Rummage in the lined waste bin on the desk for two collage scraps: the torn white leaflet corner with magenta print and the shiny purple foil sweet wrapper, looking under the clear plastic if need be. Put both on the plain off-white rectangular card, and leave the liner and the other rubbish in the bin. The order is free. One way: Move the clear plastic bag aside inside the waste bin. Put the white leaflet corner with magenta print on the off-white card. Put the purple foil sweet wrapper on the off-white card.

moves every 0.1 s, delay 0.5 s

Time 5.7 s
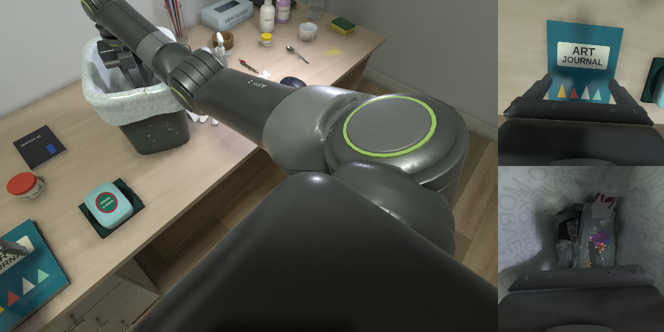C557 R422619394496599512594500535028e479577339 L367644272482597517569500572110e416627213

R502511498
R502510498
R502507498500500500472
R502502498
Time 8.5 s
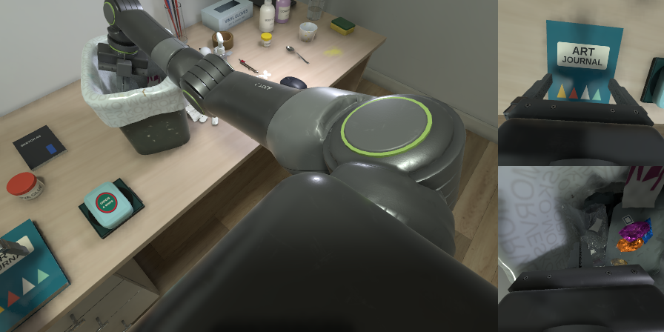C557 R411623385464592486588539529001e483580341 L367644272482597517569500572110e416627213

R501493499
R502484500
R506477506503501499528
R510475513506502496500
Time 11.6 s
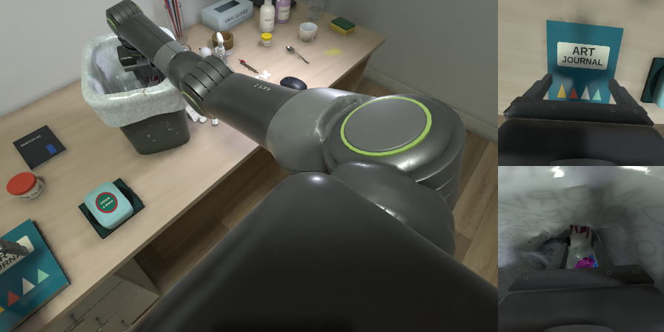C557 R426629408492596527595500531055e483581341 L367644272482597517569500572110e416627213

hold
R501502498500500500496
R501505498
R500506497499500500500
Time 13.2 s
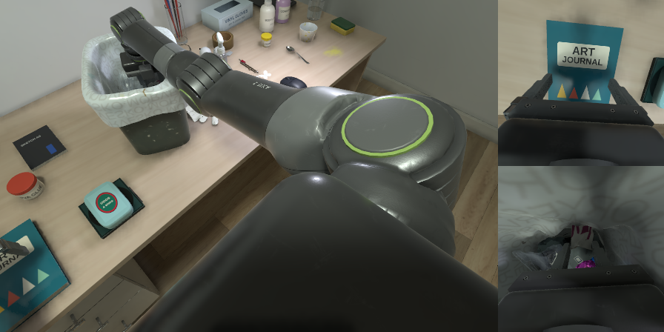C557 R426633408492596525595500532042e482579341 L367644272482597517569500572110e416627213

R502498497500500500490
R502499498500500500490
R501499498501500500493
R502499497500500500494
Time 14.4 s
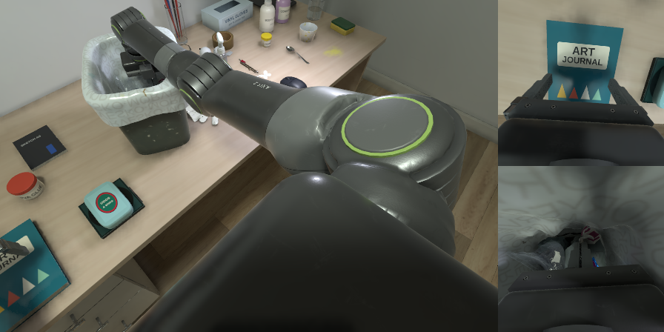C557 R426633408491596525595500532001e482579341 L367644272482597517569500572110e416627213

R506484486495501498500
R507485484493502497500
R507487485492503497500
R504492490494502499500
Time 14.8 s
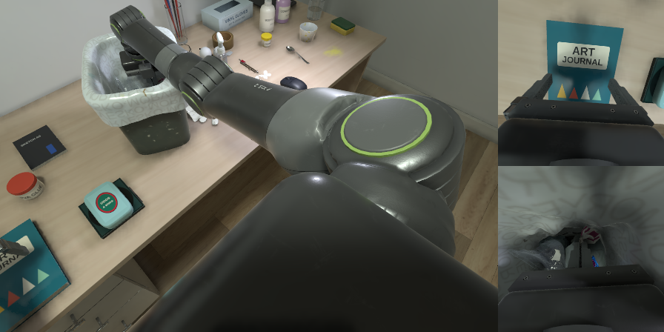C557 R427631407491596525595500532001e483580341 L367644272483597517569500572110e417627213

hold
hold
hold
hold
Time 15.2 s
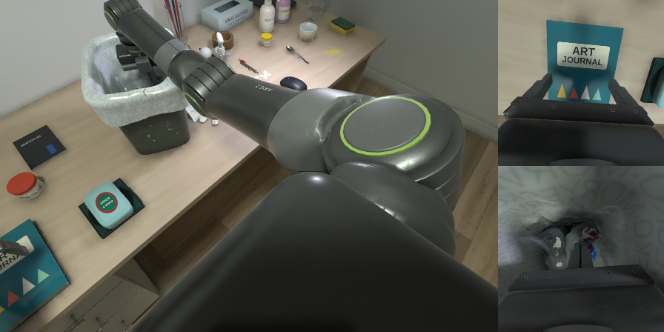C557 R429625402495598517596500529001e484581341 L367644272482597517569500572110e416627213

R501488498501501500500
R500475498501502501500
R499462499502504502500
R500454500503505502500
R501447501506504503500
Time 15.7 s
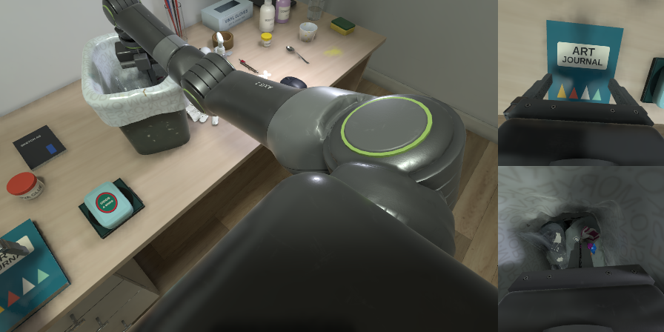C557 R429624400496599513596500528001e484580342 L367644272482597517569500572110e416627213

R503443503508504504500
R507442505510505506500
R513444508512505508500
R530457510512505508500
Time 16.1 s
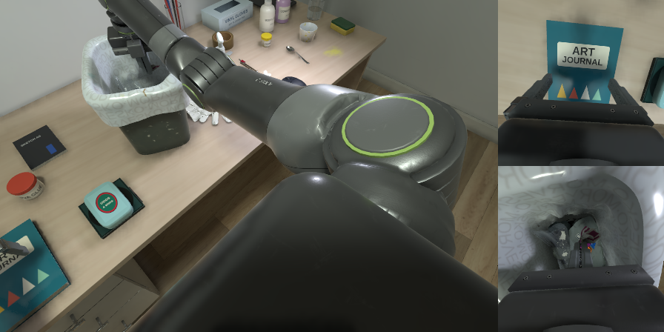C557 R429612400494599516597502524001e483578342 L367644272482597517569500572110e416627213

R547472511511505508500
R557488512509505506500
R562499511507504504500
R563508509505504503500
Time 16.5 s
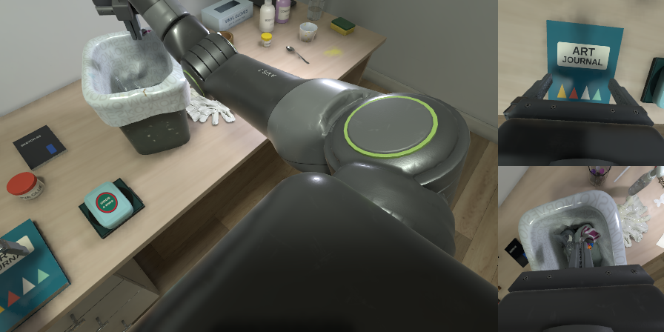C557 R430587403488595530598507518001e485573345 L367644272483597517569500572110e417627213

R562513507503505502500
R560520505500505500500
R557527503498504498500
R554534500496504496500
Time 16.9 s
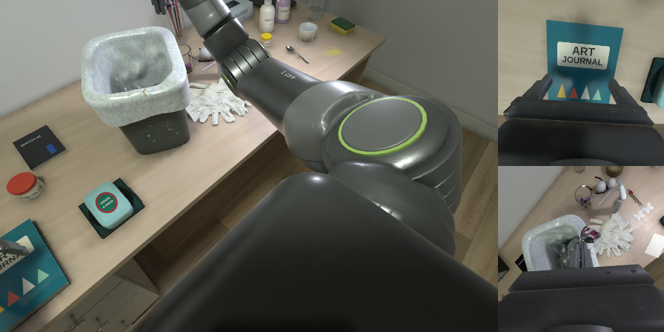C557 R451577408481587545598515512001e500579352 L367644272483597517569500572110e416627213

R552538498494504494500
R551540498494504494500
R550541499495504494500
R547542498494504495500
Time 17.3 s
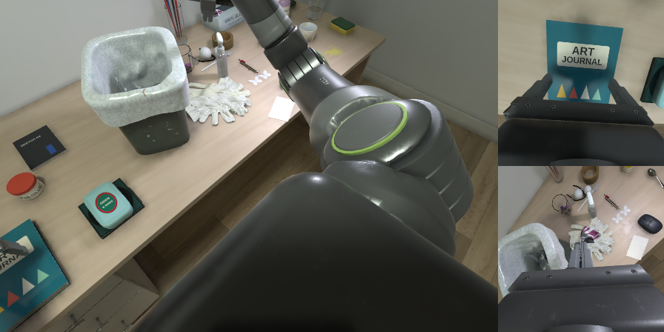C557 R477584411483585549599516506001e530585356 L367644272482597517569500572110e416627213

R542544497493504496500
R535544497493503497500
R529542497493502498500
R524542497492502498500
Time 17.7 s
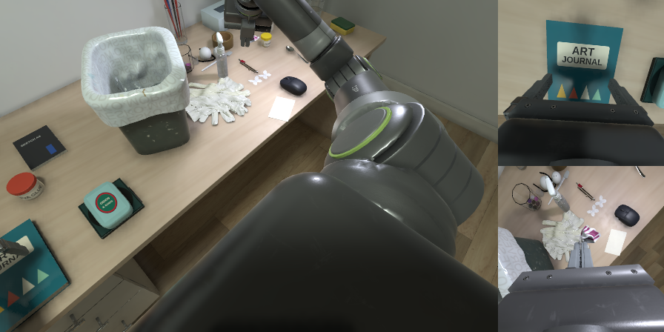C557 R500602411493590543600508499001e555587352 L367644272482597517569500572110e416627213

R520542497491502499500
R514535497493502499500
R510524497495502500500
R505512497
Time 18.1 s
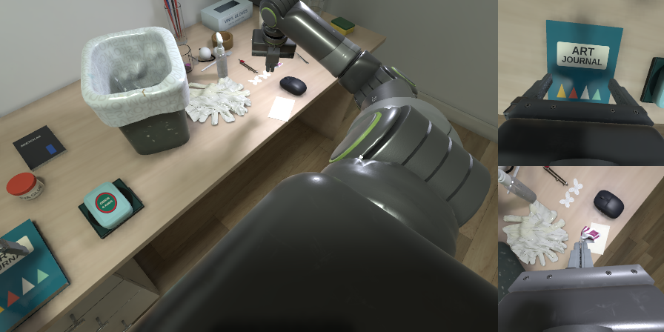C557 R517622411500594534600502494001e569589346 L367644272482597517569500572110e415627213

hold
R500498499
hold
hold
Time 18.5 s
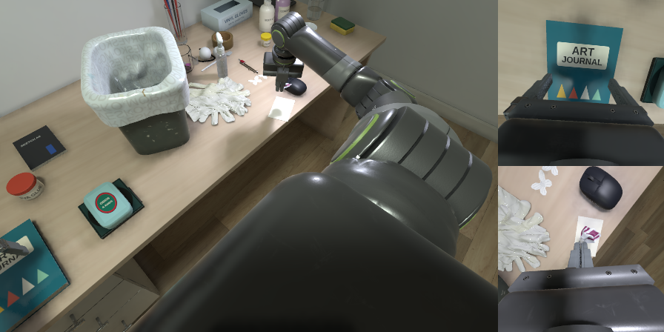C557 R525639410502598522600500491001e571594342 L366644272482597517569500572110e415627213

hold
R499498499
R499498500
hold
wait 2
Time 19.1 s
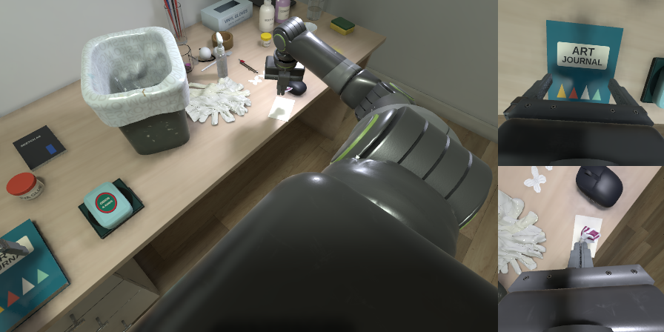C557 R526641410502598521600500491001e571595341 L366644272482597517569500572110e416627213

R501503497503494500500
R502507496507488500500
R503510495509484500500
R503512495510482500500
R502513495511481500500
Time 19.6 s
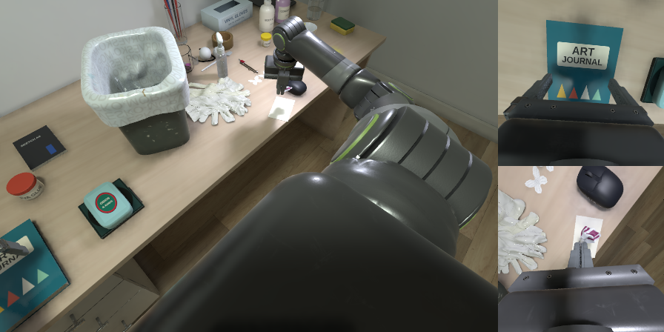C557 R526640410502598521600500491001e570595342 L367644272482597517569500572110e416627213

R502513495511481501500
R502513495509485501500
R502514496506489500500
R500514498503494500500
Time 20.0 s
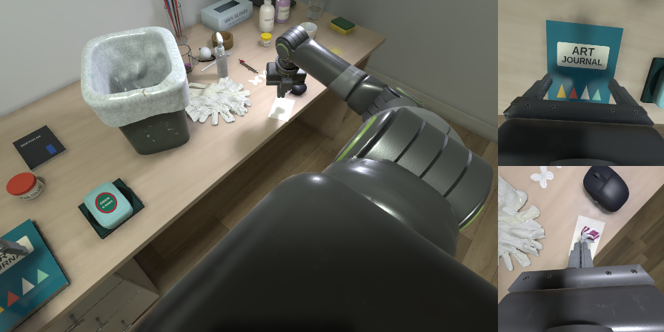C557 R526644409498596529600500506001e576596338 L367644272482597517569500572110e416627213

R500512499501498500517
R500507498
hold
hold
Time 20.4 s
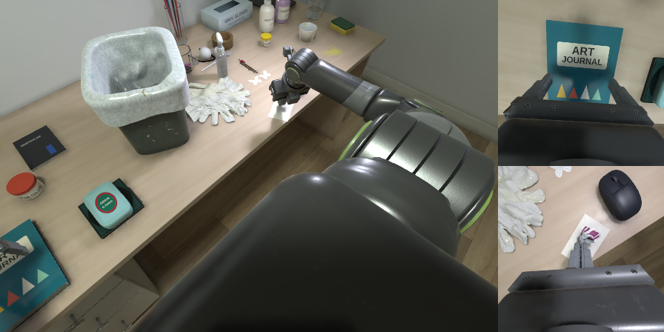C557 R527650408488590541595498533001e584597331 L366644272482597517569500572110e415627213

hold
hold
R500498499500500500526
R500494498
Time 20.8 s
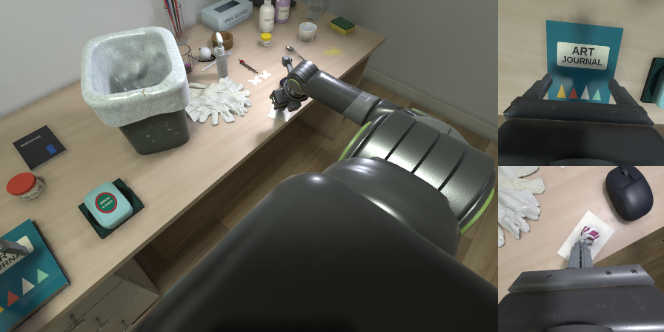C557 R527656407486589543593497538002e583600329 L366644272482597517569500572110e415627213

R500489498
R500486497
R499485497
R497480498
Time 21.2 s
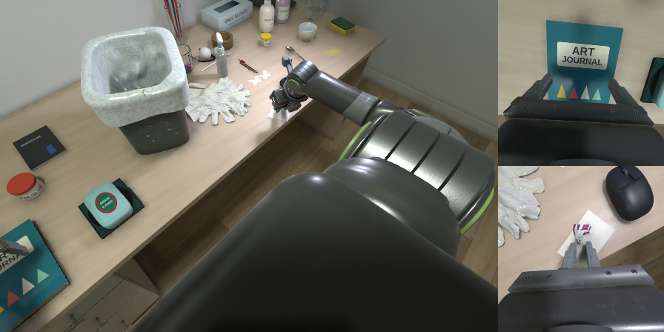C557 R527656407486589543593497538018e583600329 L366644272482597517569500572110e415627213

R496475499
R496476499
R497482499
R498490499
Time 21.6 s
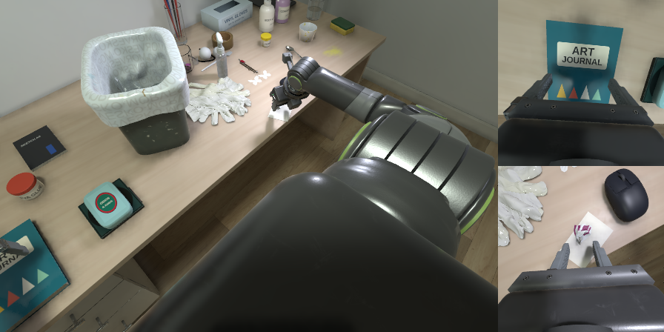C557 R527652407486589543593497538044e585598329 L366644272482597517569500572110e415627213

R499496499
hold
hold
R501507503500500500515
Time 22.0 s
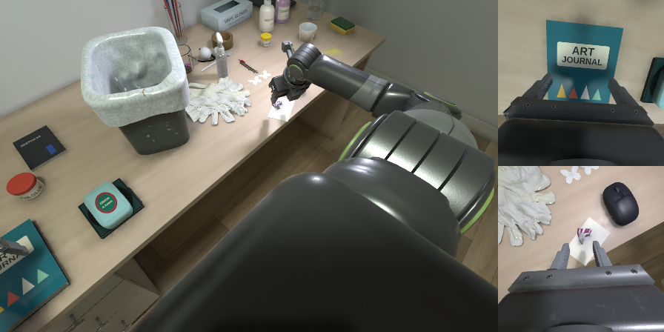C557 R525643407486589543593497538044e587592332 L366644272482597517569500572110e415627213

R503516508499500501500
R503523513498500502500
R504527514497500501500
R503525510
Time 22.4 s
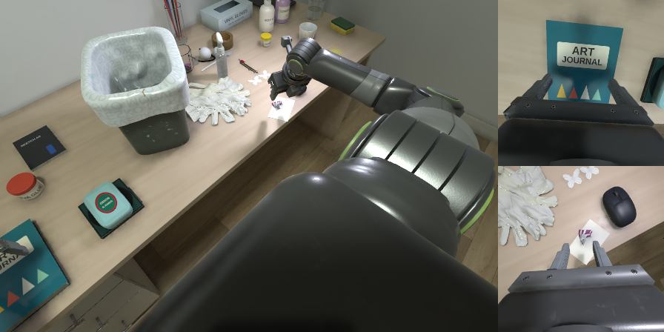C557 R525641407486589543593497538044e587591333 L366644272482597517569500572110e415627213

R504518505
R506510503
R510504503
R511501503500500501500
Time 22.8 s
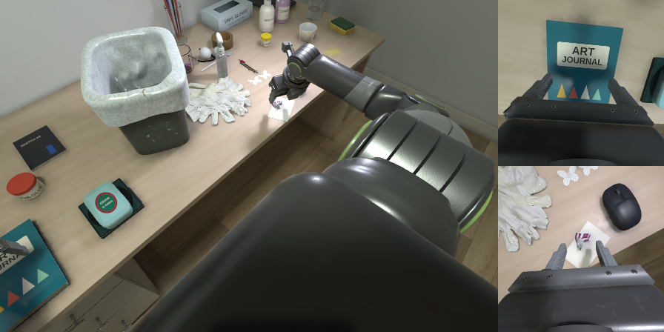C557 R526649411484590541593499538059e583595333 L366644272482597517569500572110e415627213

R512499504
R511499504
R509498502
R503493499
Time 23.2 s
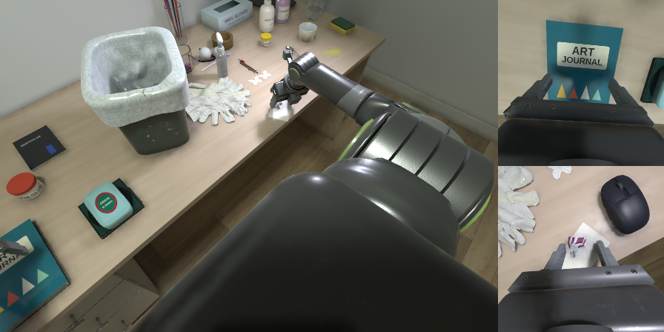C557 R528656414484591539593499538059e579600333 L366644272482597517569500572110e416627213

R497487496
R493482492
R492479490
R492480492
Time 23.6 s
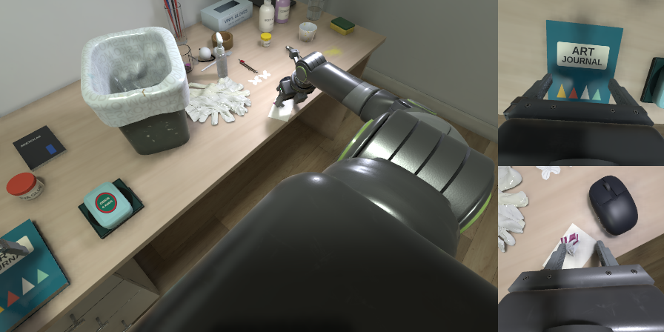C557 R533657417484591539593500538059e580598333 L366644272482597517569500572110e415627213

R494484494
R496491496
hold
hold
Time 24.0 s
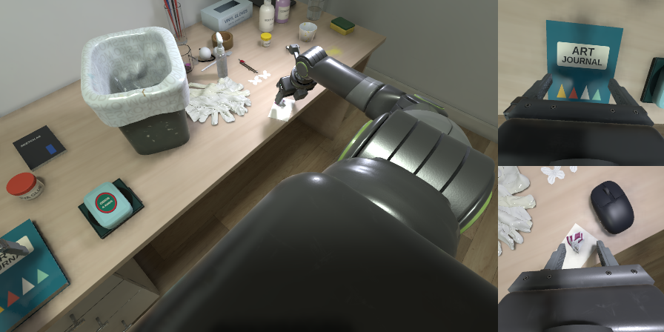C557 R531651415484590539593500538059e583595333 L366644272482597517569500572110e415627213

hold
R497490498500501499461
R492479498
R486465498501502499500
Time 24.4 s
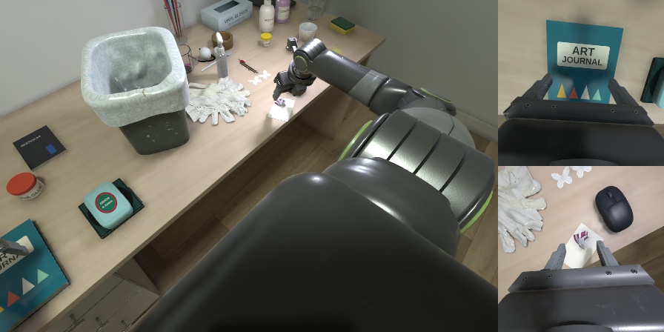C557 R529646413484591539593500538059e584592334 L366644272482597517569500572110e415627213

R481455497502503499500
R475449497502504499500
R470449497501504499500
R464453497
R460457497500501500500
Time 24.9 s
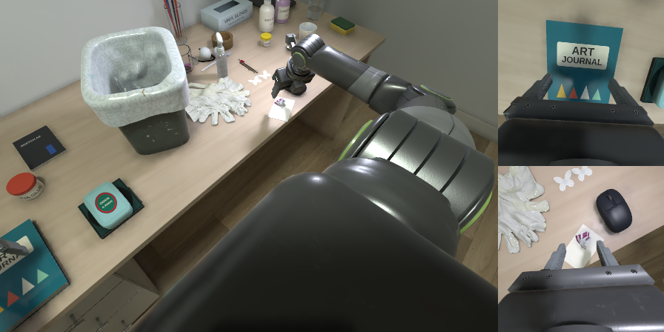C557 R527642413485591539593499537059e584590335 L366644272482597517569500572110e415627213

R456459497501501502500
R452461498501501503500
R451463498501501503500
R451464497502501503500
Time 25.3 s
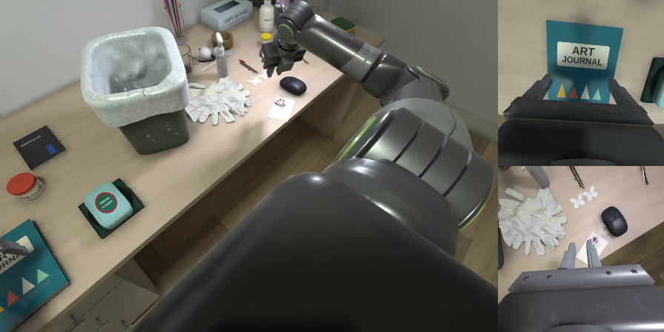C557 R517621412488590542595497532020e578585342 L366644272482597517569500572110e415627213

R450466496502500504500
R448469495501500504500
R446475493499500502500
R444482491497499500500
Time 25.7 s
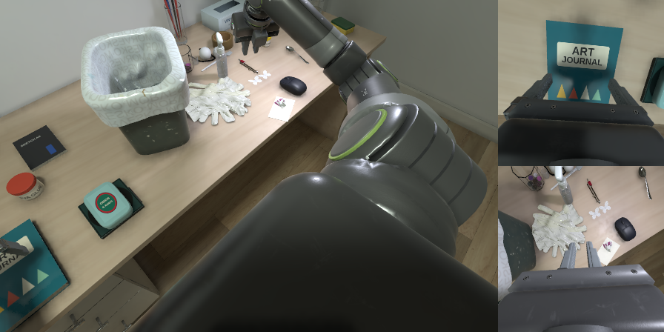C557 R498603411487589543595499530020e558588351 L367644272482597517569500572110e416627213

R443489489495498498500
R443495487493498496500
R444502486491498496500
R447509485491497496500
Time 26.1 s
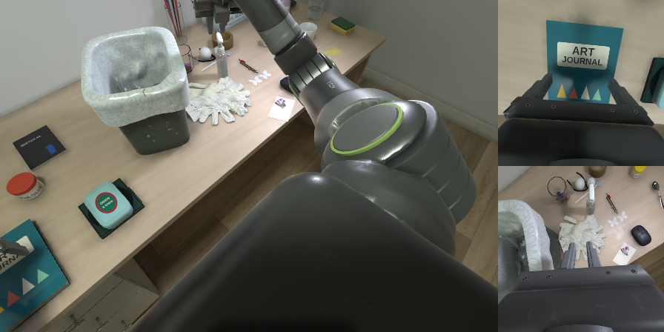C557 R476589410483588545596504529020e532587355 L367644272482597517569500572110e416627213

R459524487491497495500
R474538489490498494500
R489548492491499495500
R499550494492500495500
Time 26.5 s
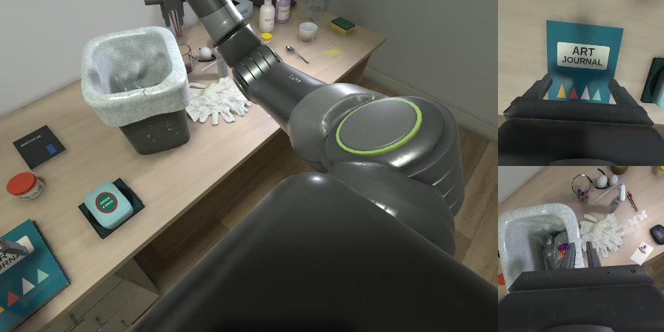C557 R450584406485592537595504531020e503581352 L367644272482597517569500572110e416627213

R503551495492500496500
R502547495493500497500
R502537495495500497500
R502524496497499498500
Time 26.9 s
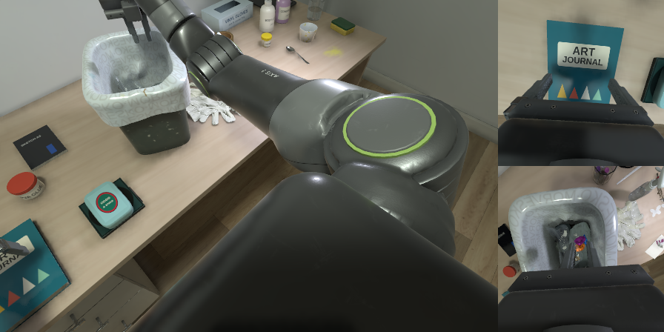C557 R432594401492597522594501534020e486574346 L367644272482597517569500572110e417627213

R502511497
hold
hold
R502499498
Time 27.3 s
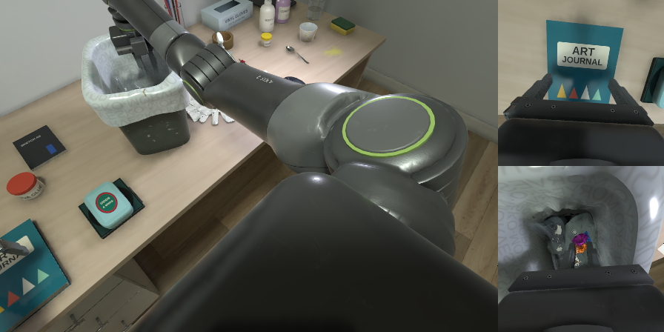C557 R431616399498600510594498534020e483576343 L367644272482597517569500572110e416627213

hold
R502504498500497500497
R503513499499492500500
R503518499499490500500
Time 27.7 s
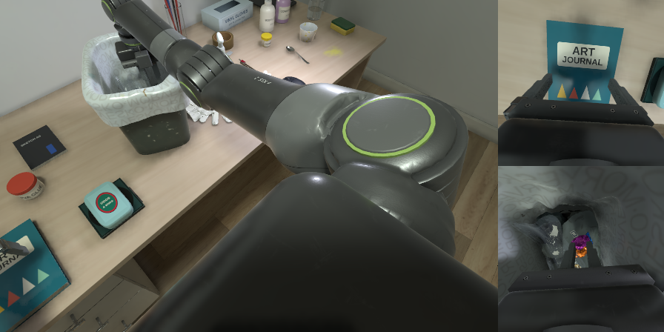C557 R431623399500600507594498535020e482576342 L367644272482597517569500572110e416627213

R503516499500492500500
R503514498500494500500
R502511498
R501507497
hold
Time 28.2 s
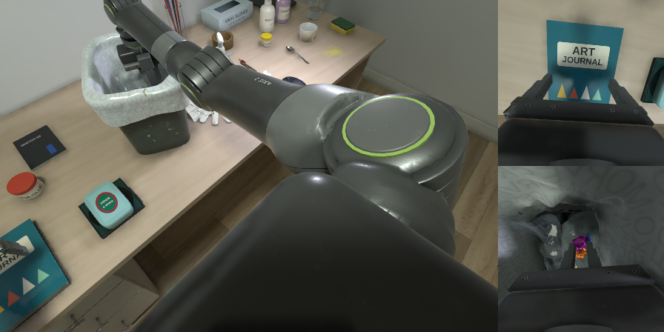C557 R431626399500600506591498541020e483577342 L367644272482597517569500572110e416627213

hold
R502499498500500500491
R502499498500500500491
R502499497500500500491
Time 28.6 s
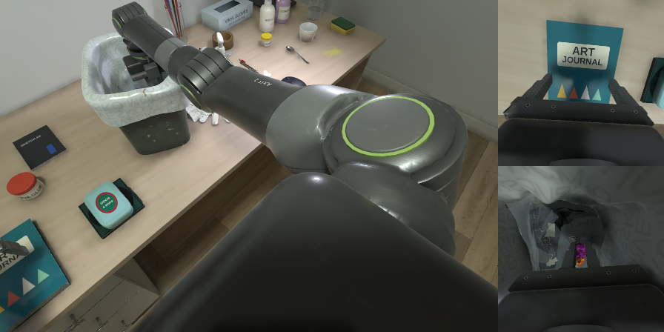C557 R432633399499600506587498549017e482577342 L367644272482597517569500572110e416627213

hold
hold
R503499498500500500495
hold
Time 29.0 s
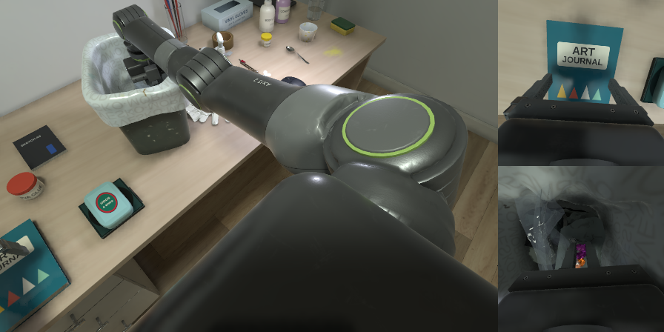C557 R432634399499600506587498549017e482577342 L367644272482597517569500572110e416627213

hold
R502499497
hold
R502498497
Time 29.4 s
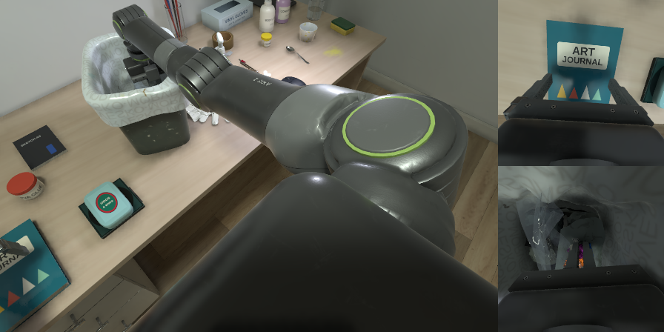C557 R432634399500600505587498549007e482577342 L367644272482597517569500572110e416627213

R502494497
R502489498500501501500
R501484499501503500500
R501482500501504500500
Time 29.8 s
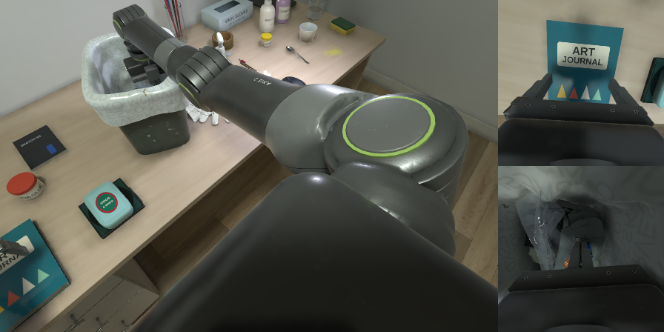C557 R432634399500600505587498549001e482577342 L367644272482597517569500572110e416627213

R500481500501505500500
R500483501502506499500
R501488500
hold
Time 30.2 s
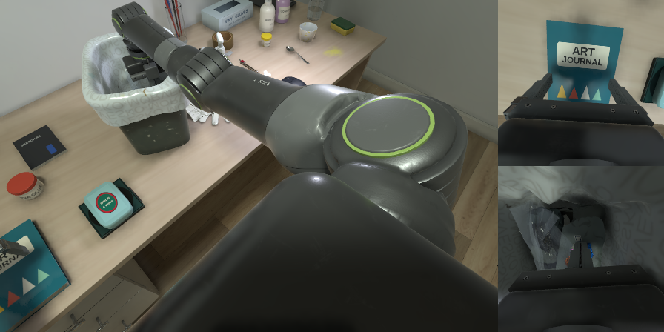C557 R432632399499600505588498548001e483577342 L367644272482597517569500572110e417627213

hold
hold
hold
hold
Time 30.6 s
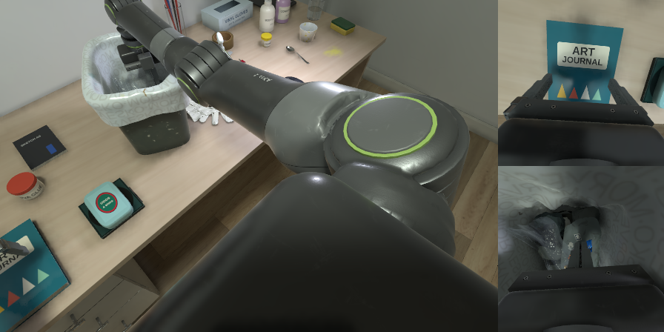C557 R431625400500600508591497542001e481574342 L367644272482597517569500572110e416627213

R502499497
R504500496
hold
hold
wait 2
